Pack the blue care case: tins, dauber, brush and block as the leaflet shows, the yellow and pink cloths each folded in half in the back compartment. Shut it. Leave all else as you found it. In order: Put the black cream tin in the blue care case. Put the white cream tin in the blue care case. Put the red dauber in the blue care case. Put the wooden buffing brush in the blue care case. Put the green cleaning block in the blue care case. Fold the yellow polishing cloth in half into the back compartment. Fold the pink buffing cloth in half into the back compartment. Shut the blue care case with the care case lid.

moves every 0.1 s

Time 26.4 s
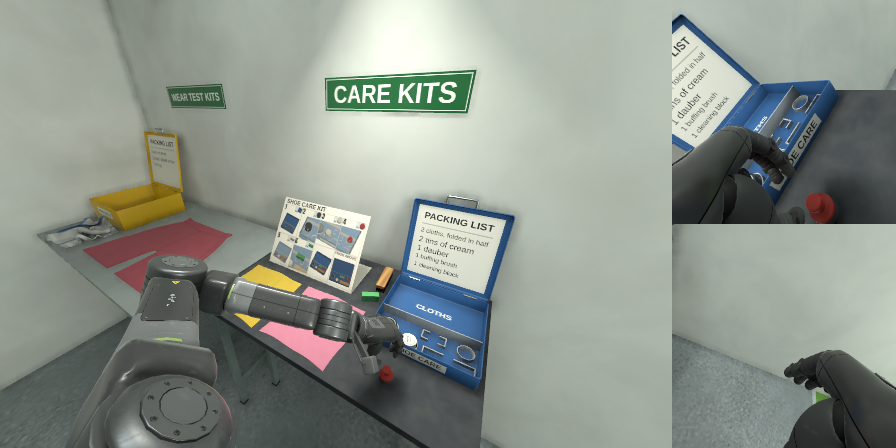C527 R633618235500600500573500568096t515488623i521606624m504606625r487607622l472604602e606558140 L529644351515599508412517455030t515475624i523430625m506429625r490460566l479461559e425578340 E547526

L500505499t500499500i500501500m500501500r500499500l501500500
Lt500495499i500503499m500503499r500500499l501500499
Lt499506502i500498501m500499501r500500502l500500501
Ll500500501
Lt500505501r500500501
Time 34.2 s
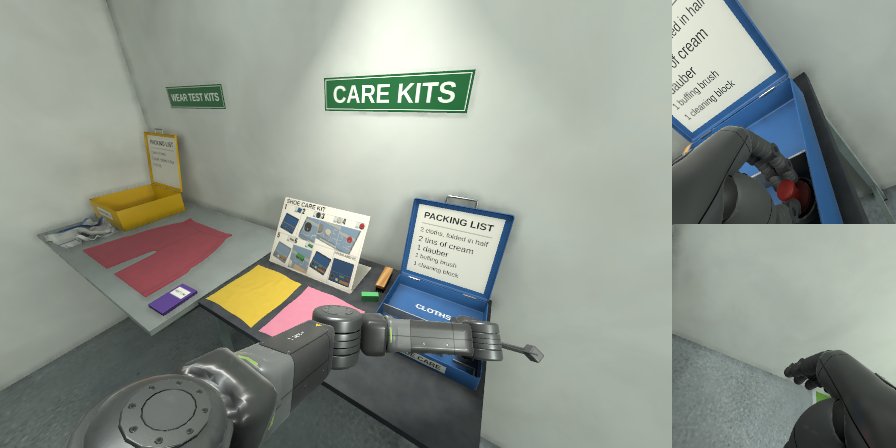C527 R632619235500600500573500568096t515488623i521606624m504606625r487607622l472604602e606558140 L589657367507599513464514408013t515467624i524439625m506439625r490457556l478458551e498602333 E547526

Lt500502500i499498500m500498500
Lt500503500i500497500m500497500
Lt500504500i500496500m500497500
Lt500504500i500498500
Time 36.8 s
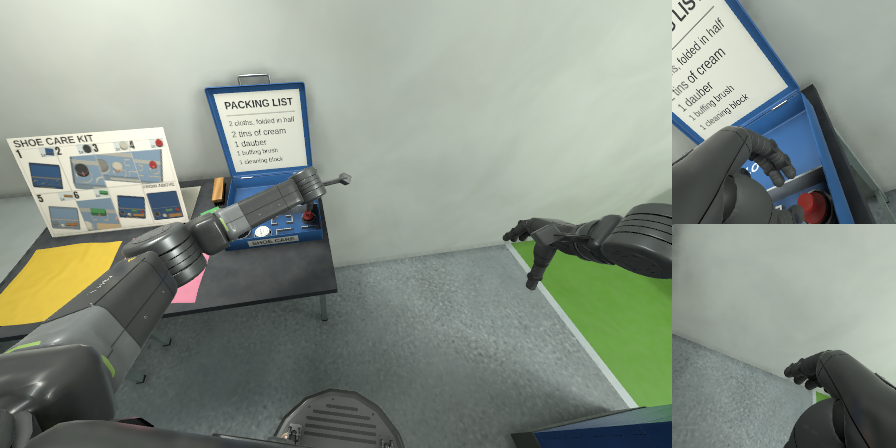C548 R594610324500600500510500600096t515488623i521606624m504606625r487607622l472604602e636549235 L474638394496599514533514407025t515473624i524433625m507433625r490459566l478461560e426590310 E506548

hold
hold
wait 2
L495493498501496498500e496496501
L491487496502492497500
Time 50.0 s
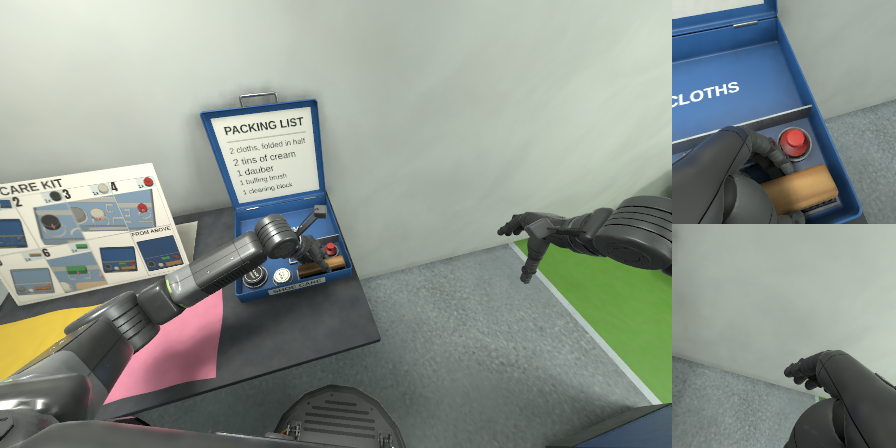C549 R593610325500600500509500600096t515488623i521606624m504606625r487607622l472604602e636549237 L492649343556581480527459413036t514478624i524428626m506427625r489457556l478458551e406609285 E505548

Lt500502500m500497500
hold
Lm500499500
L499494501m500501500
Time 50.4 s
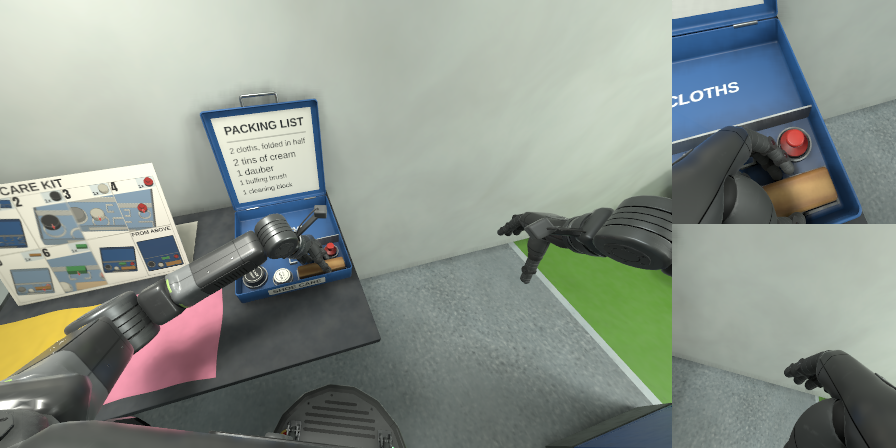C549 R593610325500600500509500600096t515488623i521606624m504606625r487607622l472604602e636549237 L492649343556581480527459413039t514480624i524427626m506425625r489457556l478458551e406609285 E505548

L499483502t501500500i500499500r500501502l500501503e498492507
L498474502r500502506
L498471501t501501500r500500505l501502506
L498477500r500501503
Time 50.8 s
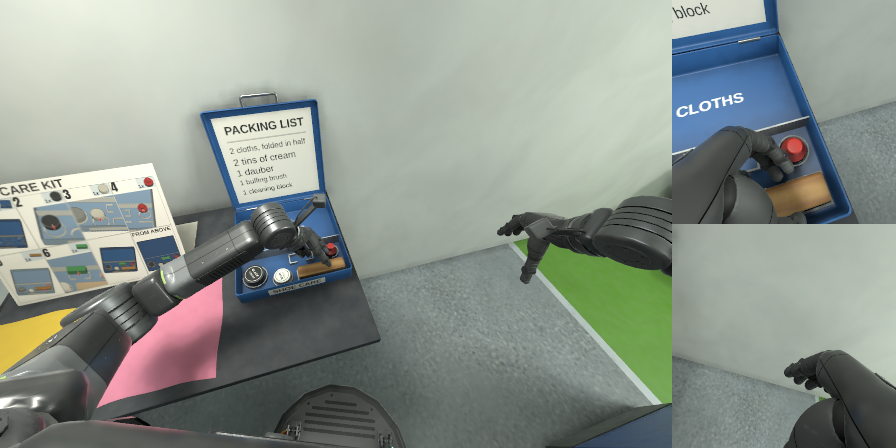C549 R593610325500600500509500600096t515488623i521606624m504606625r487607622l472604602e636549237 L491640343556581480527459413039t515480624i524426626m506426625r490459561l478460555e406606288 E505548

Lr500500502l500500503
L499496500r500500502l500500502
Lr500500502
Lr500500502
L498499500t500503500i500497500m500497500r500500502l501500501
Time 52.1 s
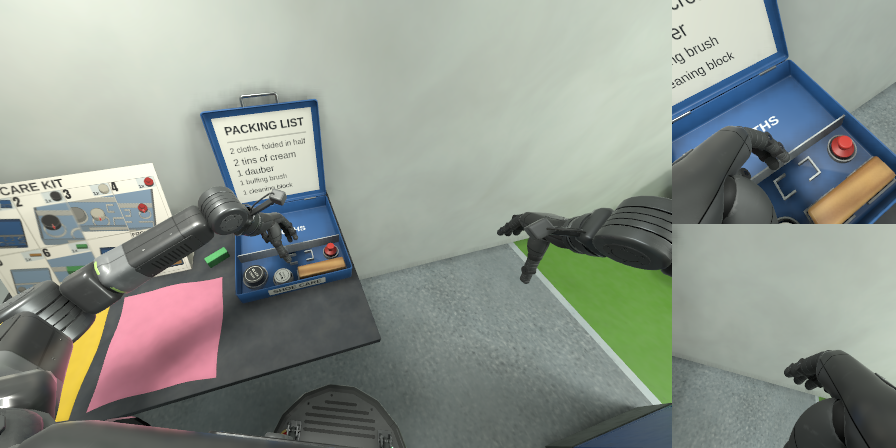C549 R593610325500600500509500600096t515488623i521606624m504606625r487607622l472604602e636549237 L466633346540589477500474403071t515496624i524410626m506410625r490460566l479461559e387593282 E505548

L447492510508518506500
L447493510509518506500
L447494510509518505500
L448495510508518505500
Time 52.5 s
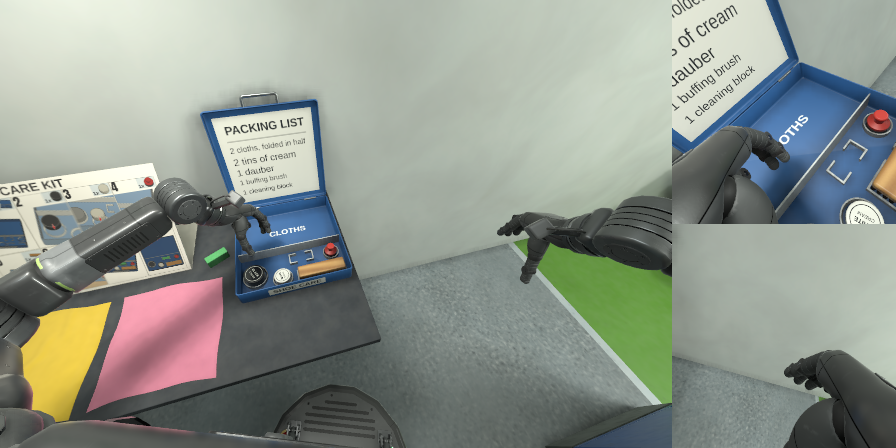C549 R593610325500600500509500600096t515488623i521606624m504606625r487607622l472604602e636549237 L445631351527594479479485404071t515496624i524410626m506410625r490460566l479461559e378585275 E505548

L449497511508518506500
L450498511509518506500e488484490
L453500510509518506500
L453502509509518506500
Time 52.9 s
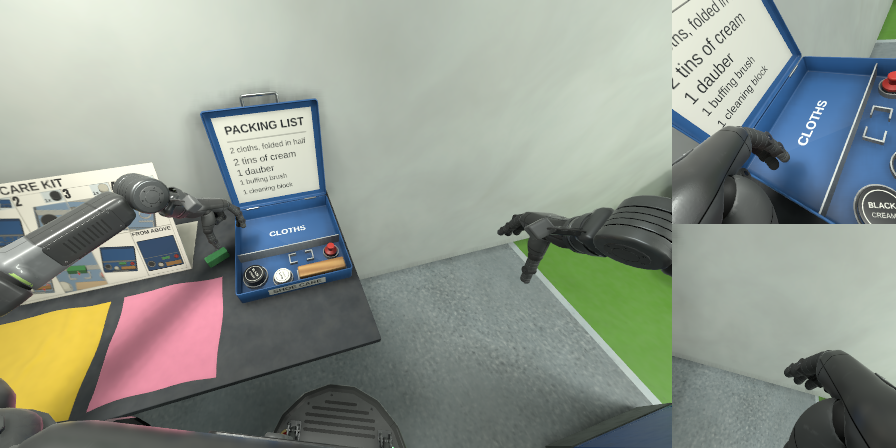C549 R593610325500600500509500600096t515488623i521606624m504606625r487607622l472604602e637549237 L426630355516598485457493410071t515496624i524410626m506410625r490460566l479461559e373578271 E505548

L457505508508518506500
L461508507508518506500
L468513505508518506500
L475517504508517506500
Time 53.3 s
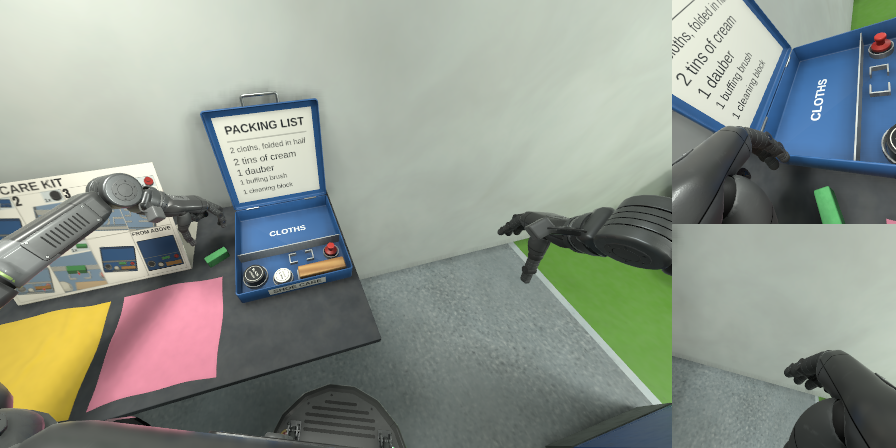C549 R593610325500600500509500600096t515488623i521606624m504606625r487607622l472604602e637549237 L410633358506600493437498422071t515496624i524410626m506410625r490460566l479461559e372578270 E505548

L485518501507514505500
L493516500505510504500
L498510499
L500504499501502501500
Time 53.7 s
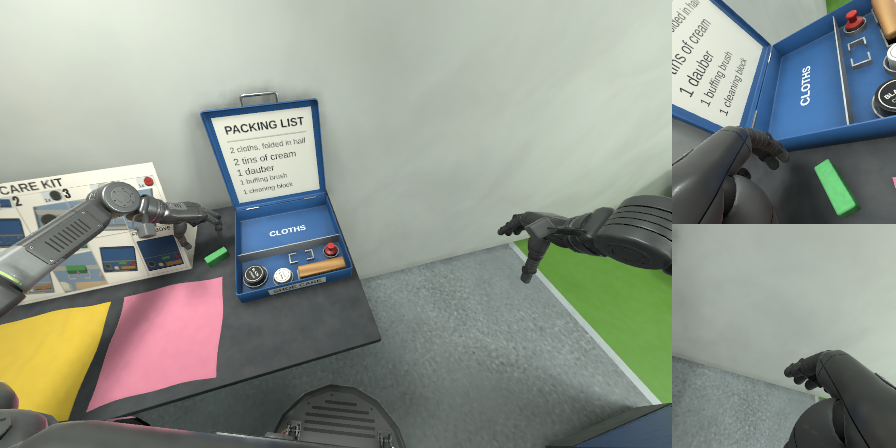C549 R593610325500600500509500600096t515488623i521606624m504606625r487607622l472604602e637549237 L406640359500600499427500432071t515496624i524410626m506410625r490460566l479461559e373581269 E505548

hold
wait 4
L501499500
hold
hold
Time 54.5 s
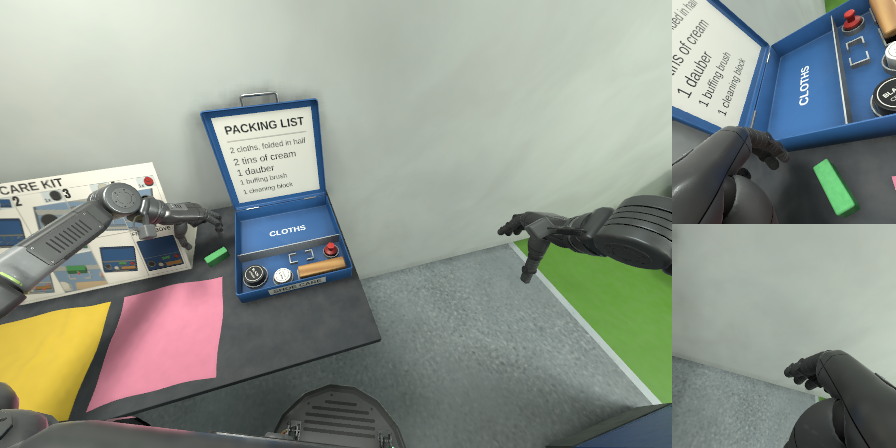C549 R593610325500600500509500600096t515488623i521606624m504606625r487607622l472604602e637549237 L406640359500600500427500432071t515496624i524410626m506410625r490460566l479461559e373581269 E505548

L506508495
L511516490
L514523486
L513522487
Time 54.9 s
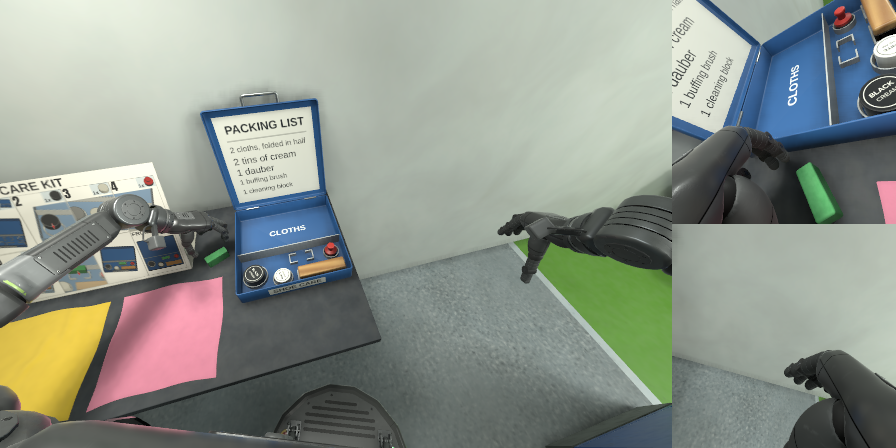C549 R593610325500600500509500600096t515488623i521606624m504606625r487607622l472604602e637549237 L410646355500600500427500432071t515496624i524410626m506410625r490460566l479461559e373582268 E505548

L511519488
L508513491
L504507495
hold
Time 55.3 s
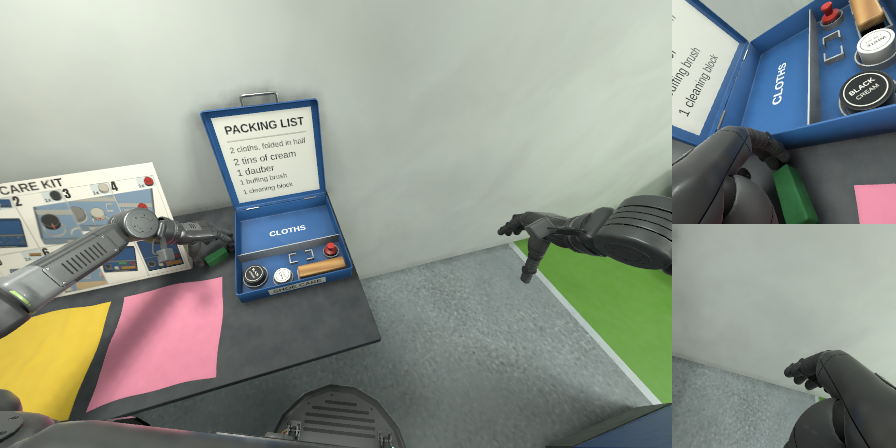C549 R593610325500600500509500600096t515488623i521606624m504606625r487607622l472604602e637549237 L412651352500600500427500432071t515496624i524410626m506410625r490460566l479461559e373583266 E505548

hold
hold
Lt500493500i500504500m500506500
Lt500487500i500510500m500511500
Lt500487500i500511500m500512500
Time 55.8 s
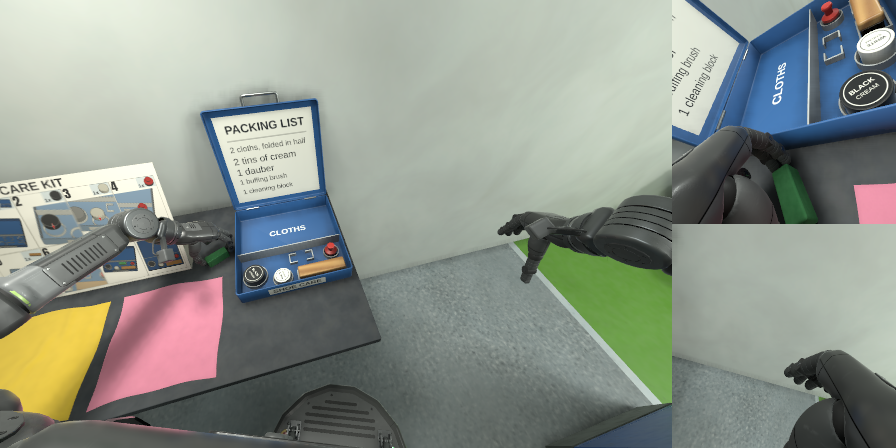C549 R593610325500600500509500600096t515488623i521606624m504606625r487607622l472604602e637549237 L412651352500600500427500432059t515490624i524416626m506416626r490460566l479461559e373583266 E505548

Lt500501500i500510500m500501500
Lt500493500i499500500m500502499r500500499
Lt501484499i499502500m500505499r500500497l500500498
Lt502476497i499504499m500509498
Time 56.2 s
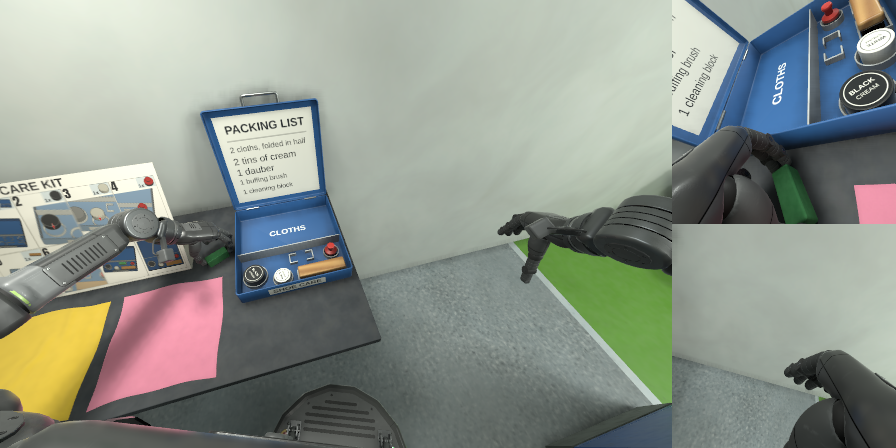C549 R593610325500600500509500600096t515488623i521606624m504606625r487607622l472604602e637549237 L412651352500600500427500432057t515488624i524416626m507417625r490460564l479461558e373583266 E505548

Lt502479497i499507499r500500497l501500497
L499494502t501479497i499510499m499512498r500500497
L495486506i499511499m499513497l501499498
L490475512r500500497l500500498
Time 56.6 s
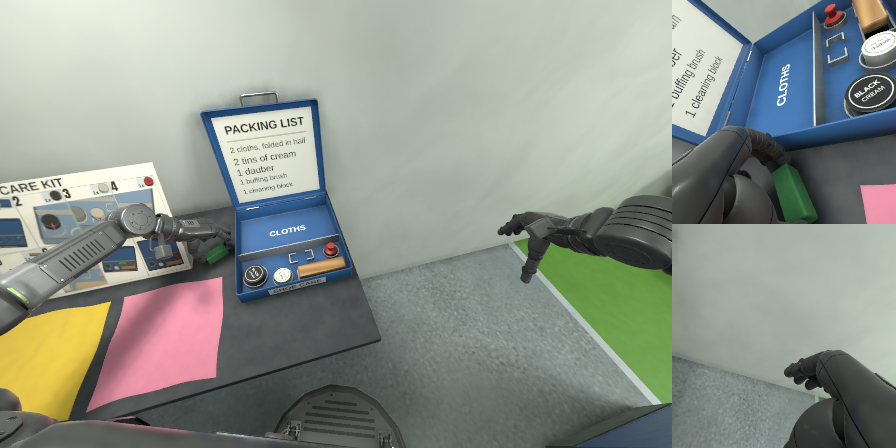C549 R593610325500600500509500600096t515488623i521606624m504606625r487607622l472604602e637549237 L411648354500600500427500432055t515487624i523417625m506417625r490460561l479460555e373583266 E505548

L484468518l500500498
L494464517498503500500m500512498r500499497l500500498
L517464509494509499500e508494522
L540469501492512499500t500480497r500499498l500499498
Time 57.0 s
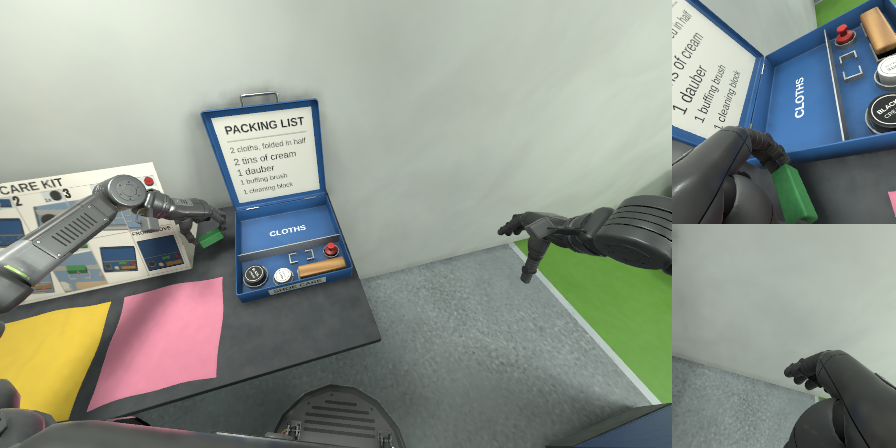C549 R593610325500600500509500600096t515488623i521606624m504606625r487607622l472604602e637549237 L413635358501600495422498437055t515487624i523417625m506417625r490459558l479460553e375581272 E505548

L553476496492512499500
L558486495493511499500r500499498
L560492494494510499500
L559496495495509499500i500509500r500499499l500499499
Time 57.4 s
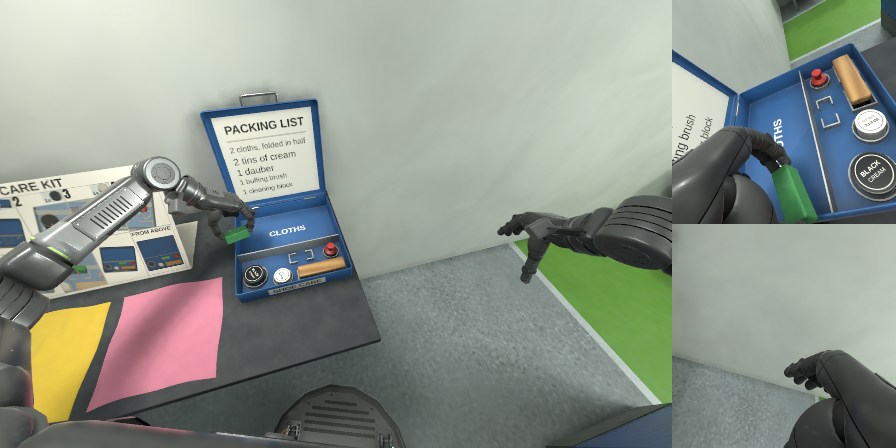C549 R593610325500600500509500600096t515488623i521606624m504606625r487607622l472604602e637549237 L434630356500599486414493450055t515487624i523417625m506417625r490458557l478459552e381583281 E505548

L559500495495509499500
L559504495495509499500
L558507496494509499500
L556512496494509499500e535510526
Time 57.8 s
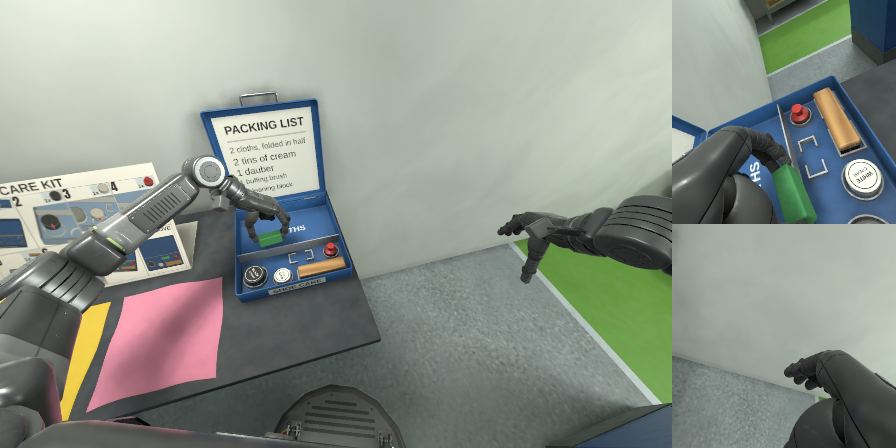C549 R593610325500600500509500600096t515488623i521606624m504606625r487607622l472604602e636549236 L457632354499598479408491461055t515487624i524417626m506417625r490458556l478458551e392588291 E505548

L553516498494510498500e538509526
L543519499494510499500
L530519500495509499500
L517515500496506499500
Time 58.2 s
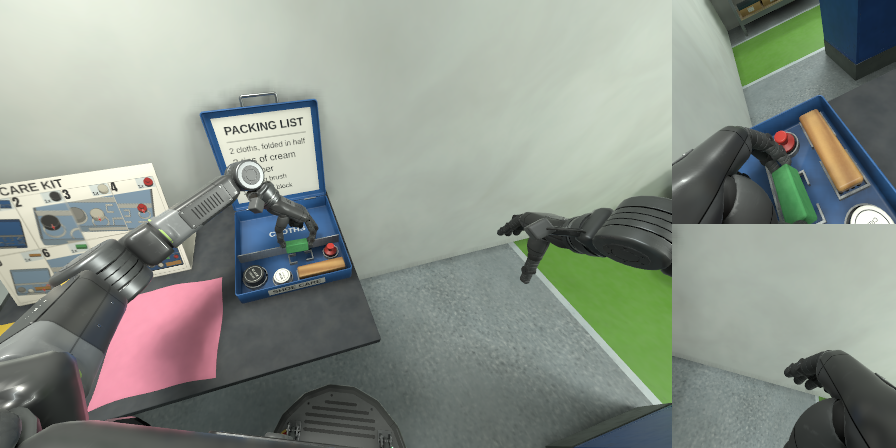C549 R593610325500600500509500600096t515488623i521606624m504606625r487607622l472604602e636549236 L472640354497596471404489474055t515487624i524417626m506417625r490458556l478458551e405591300 E505548

L506507500498503499500
hold
hold
L499499499501500500500
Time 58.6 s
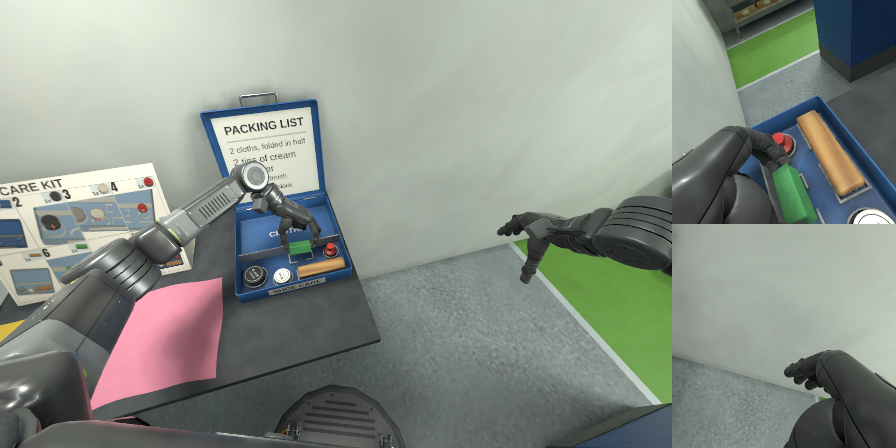C549 R593610325500600500509500600096t515488623i521606624m504606625r487607622l472604602e636549236 L473641354497595470404490475055t515487624i524417626m506417625r490458556l478458551e408592301 E505548

hold
hold
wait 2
L498499499
hold
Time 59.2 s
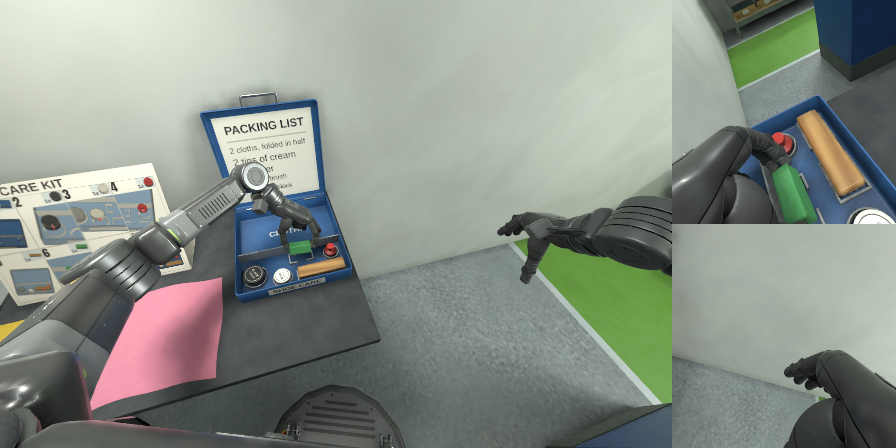C549 R593610325500600500509500600096t515488623i521606624m504606625r487607622l472604602e636549236 L473641354497596471404489475055t515487624i524417626m506417625r490458556l478458551e408592301 E505548

hold
hold
L498505500499500500500t500482497i500508499m500510498r500499499
L497512500t499485498i500507499m500509499
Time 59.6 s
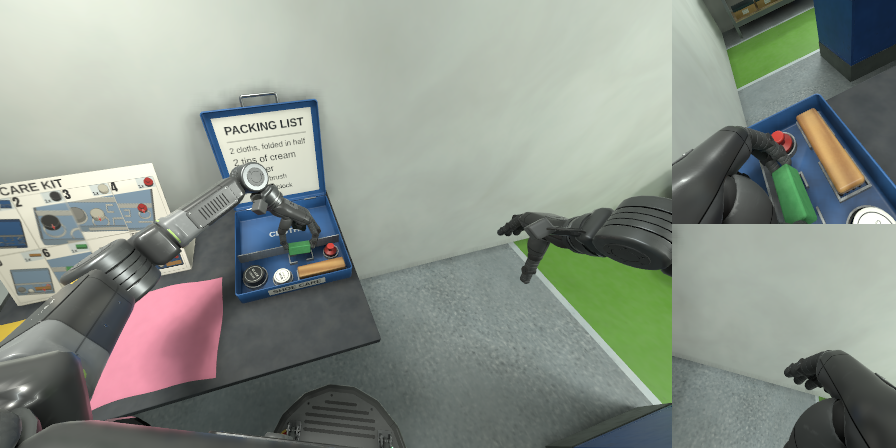C549 R593610325500600500509500600096t515488623i521606624m504606625r487607622l472604602e636549236 L473642354497595470404489476055t514487624i524417625m506417625r490457556l478458551e408592301 E505548

L497515500t499488499i500505500m500507499
L498513500t500489499
L499509500t501490499i500504500m500506499
L500505499t501490499
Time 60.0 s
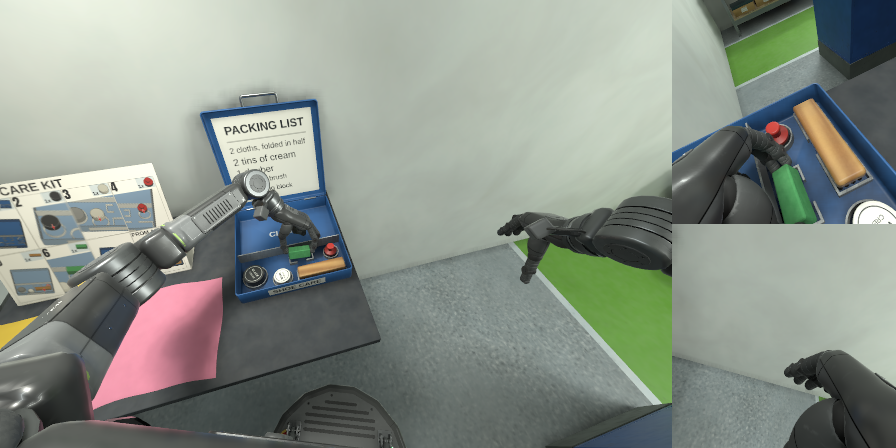C549 R593610325500600500509500600096t515488623i521606624m504606625r487607622l472604602e636549236 L472647354497595470404489476056t514488624i524417626m507417625r490457556l478458551e410594300 E505548

L501502499501500498500t501491499i500503499
L500501499501500496500i499503500
L498501499502499493500
L496501499502498492500
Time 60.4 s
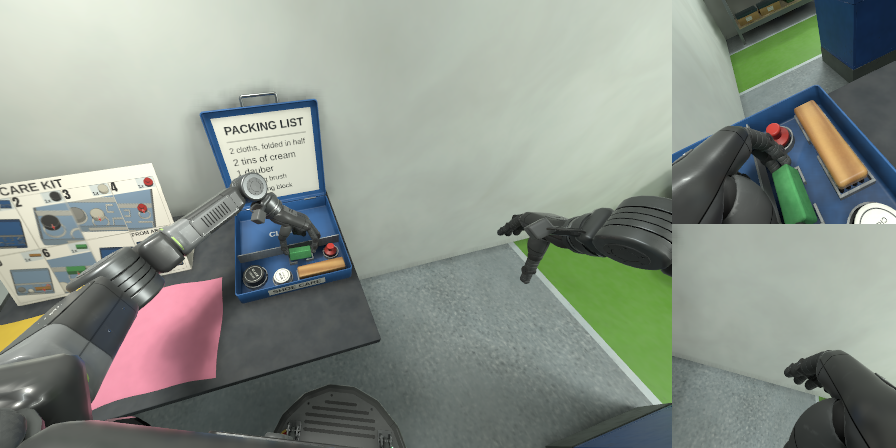C549 R593610325500600500509500600096t515488623i521606624m504606625r487607622l472604602e636549236 L473648354503596471403495475057t514489624i524416626m507417625r490457556l478458551e409595299 E505548

L496501500503499494500t501492500i500503500r500500501
L497499501504500498500
L499499499509500502500l501500501
L500500495514500504500m499505500
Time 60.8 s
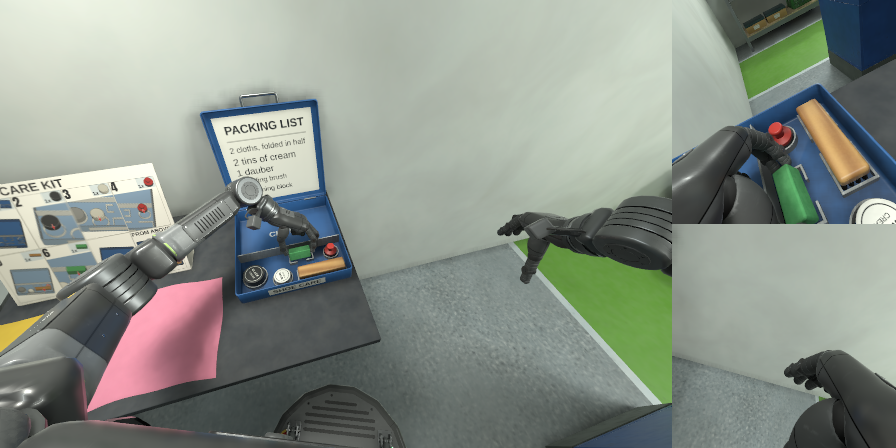C549 R593610325500600500509500600096t515488623i521606624m504606625r487607622l472604602e636549236 L472648354505598479403499474057t515489624i524417626m507417625r490457557l478458551e406597296 E505548

L501501492518500505500
L501503491518500504500
L500504494512500503500
L499505496
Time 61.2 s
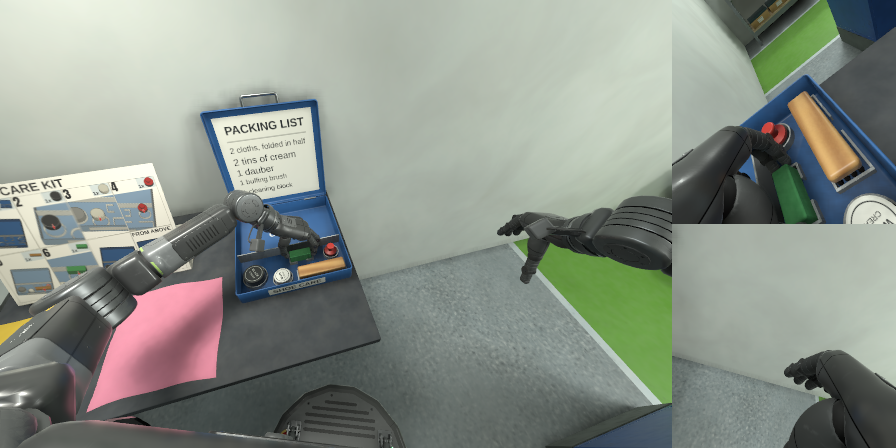C549 R593610325500600500509500600096t515488623i521606624m504606625r487607622l472604602e636549237 L473650353500600499403499474057t515489624i524416626m506417626r490457557l479458552e400598291 E505548

R499499500 L499503499
L499502499
hold
hold
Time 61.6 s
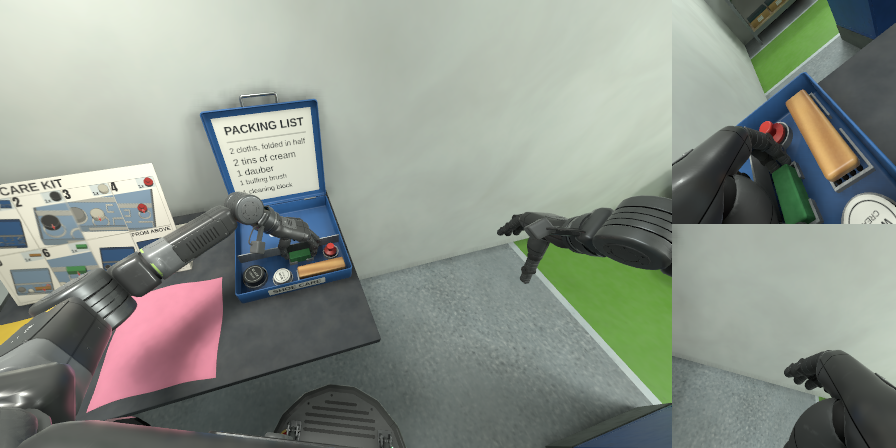C549 R593610325500600500509500600096t515488623i521606624m504606625r487607622l472604602e636549237 L473650352500600499403499474057t515489624i524416626m506417626r490457557l479458552e399598290 E505548

hold
Lt500496500i500502500m500503500
Lt500501500i500501500m500501500
Li500499500m500499500
Lt500502500i500498500m500498500
Lt500502500i500497500m500498500
Lt500503500i500497500m500497500
Lt500503500i500497500m500497500
Li500499500
L499493500m500499500r500500503l500500502
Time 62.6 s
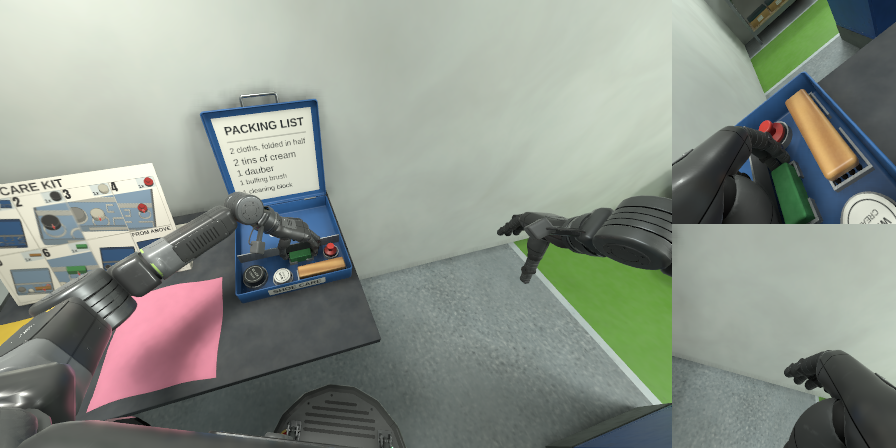C549 R593610325500600500509500600096t515488623i521606624m504606625r487607622l472604602e636549237 L473651352499600499403499474067t514493625i524412626m506412626r490457557l479458552e399598290 E505548

L499482500r500502506l500500503
L500473500r500501504l500501504
L500471499m500501499
L500477499r500502503l501503504
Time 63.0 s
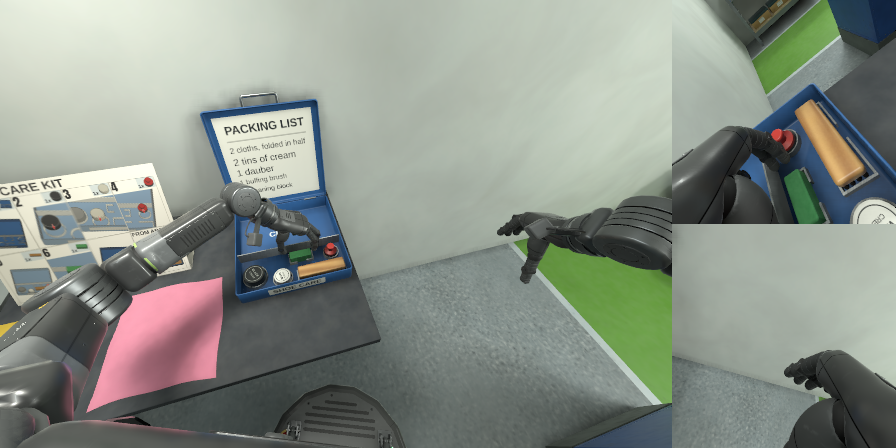C549 R593610325500600500509500600096t515488623i521606624m504606625r487607622l472604602e636549237 L473643352499600499403499474067t514494625i524412626m506412626r490458562l478459556e398595291 E505548

Ll501502503
Lr500501503l500501503
L499499500r500500502
hold
hold
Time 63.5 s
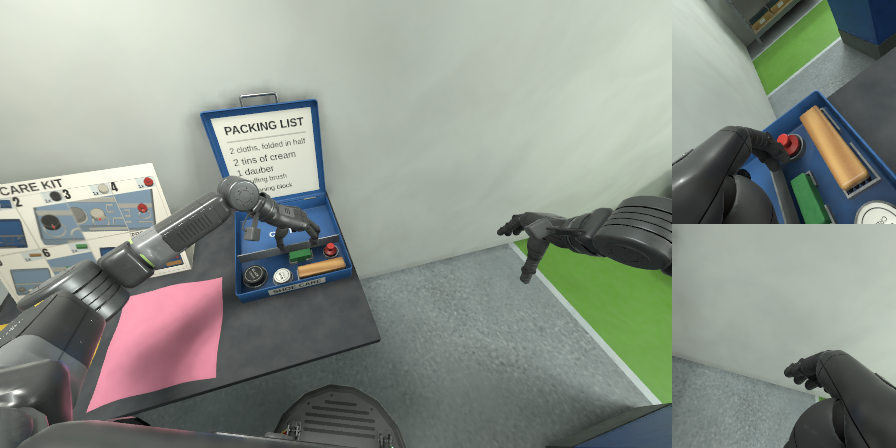C549 R593610325500600500509500600096t515488623i521606624m504606625r487607622l472604602e636549237 L473640352499600499403499474066t514494625i524412626m506413625r490460566l478461559e398594292 E505548

hold
L498495499500496499500
L495490497499490499500
L491488493499485499500e483493490
L487490489499482499500
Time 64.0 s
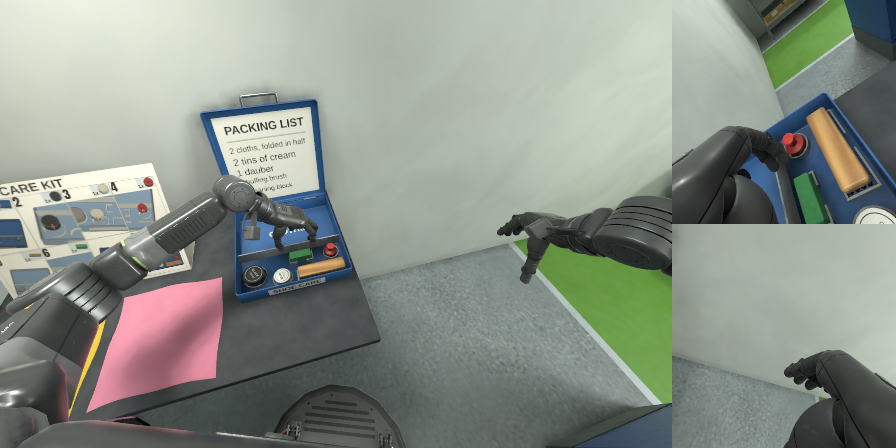C549 R593610325500600500509500600096t515488623i521606624m504606625r487607622l472604602e636549237 L471637351500600498407500464066t514494625i524412626m506413625r490460566l478461559e395593290 E505548

L484493486499480498500
L483494487498480498500
L486495491499484499500
L490496495499488499500
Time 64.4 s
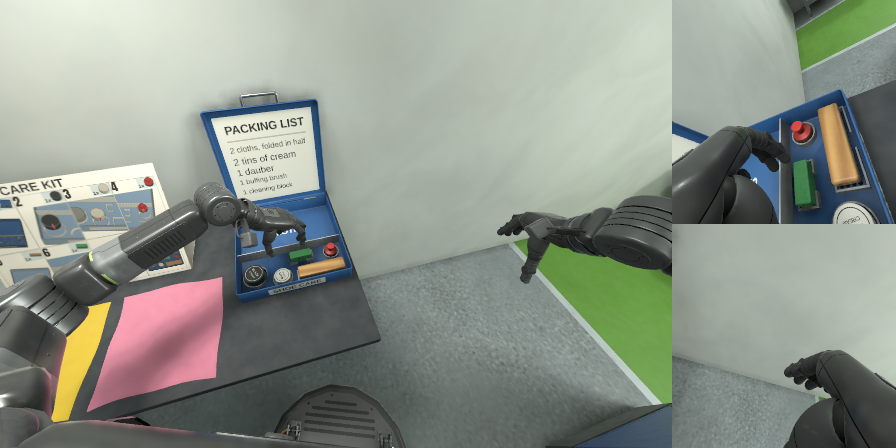C549 R593610325500600500509500600096t515488623i521606624m504606625r487607622l472604602e636549237 L466634347503600497419501442066t514494625i524412626m506413625r490460566l478461559e387591283 E505548

L495497498
hold
hold
hold
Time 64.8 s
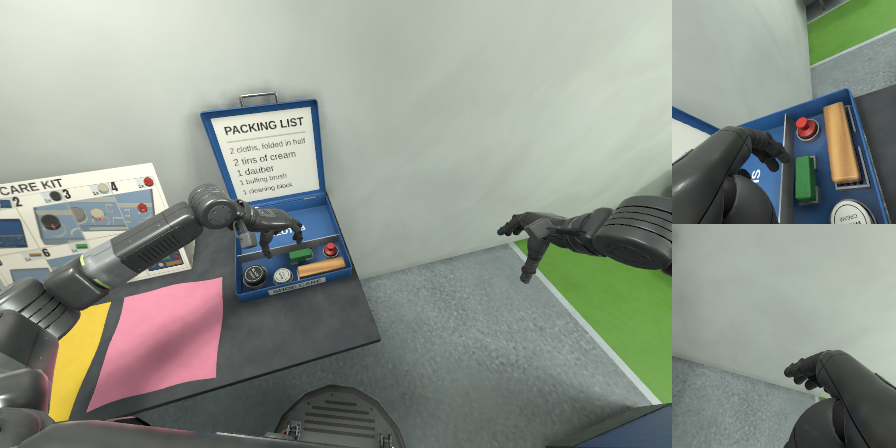C549 R593610325500600500509500600096t515488623i521606624m504606625r487607622l472604602e636549237 L464634347504600497422501437066t514494625i524412626m506413625r490460566l478461559e386591282 E505548

B500501501
B499505506
B497513517
B495524530
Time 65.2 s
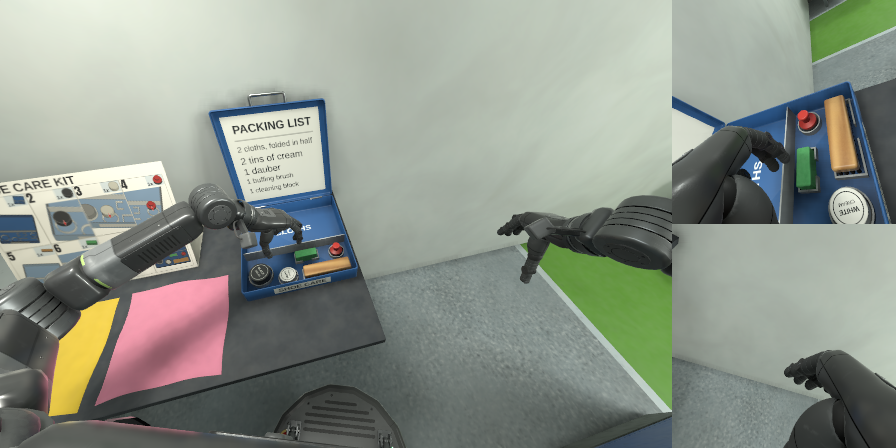C549 R592611325499600500509500600096t515488623i521606624m504606625r487607622l472604602e636549235 L464634347503600496422500438066t514494625i524412626m506413625r490460566l478461559e386591283 E505548

L495500499 B492534542
B490542553
L496500499 B487549562
B486555570
